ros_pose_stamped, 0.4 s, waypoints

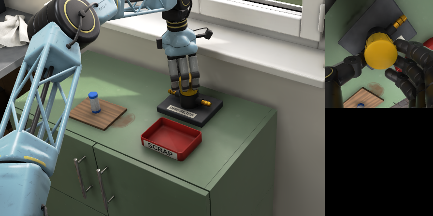R 908 266 914, -5 -5 -100, -71 -70 7, 39, tips 0 -30 175, 30 33 178, 0 32 178, -30 23 176. Camera -160 -536 1815, 61 51 -60, 58 -81 -9
pose: {position: {x: 0.9080, y: 0.2660, z: 0.9136}, orientation: {x: 0.922, y: -0.387, z: -0.012, w: 0.033}}
gripper: {position: 0.0393}
thumb: {thumb_x: 0.0000, thumb_y: -0.0302, thumb_z: 0.1746}
index: {index_x: 0.0303, index_y: 0.0328, index_z: 0.1777}
middle: {middle_x: 0.0000, middle_y: 0.0324, middle_z: 0.1777}
ring: {ring_x: -0.0303, ring_y: 0.0233, ring_z: 0.1760}

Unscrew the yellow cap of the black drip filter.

pose: {position: {x: 0.9039, y: 0.2568, z: 0.9117}, orientation: {x: 0.998, y: -0.049, z: -0.004, w: 0.032}}
gripper: {position: 0.0246}
thumb: {thumb_x: 0.0000, thumb_y: -0.0131, thumb_z: 0.1698}
index: {index_x: 0.0303, index_y: 0.0174, index_z: 0.1747}
middle: {middle_x: 0.0000, middle_y: 0.0174, middle_z: 0.1747}
ring: {ring_x: -0.0303, ring_y: 0.0188, ring_z: 0.1750}
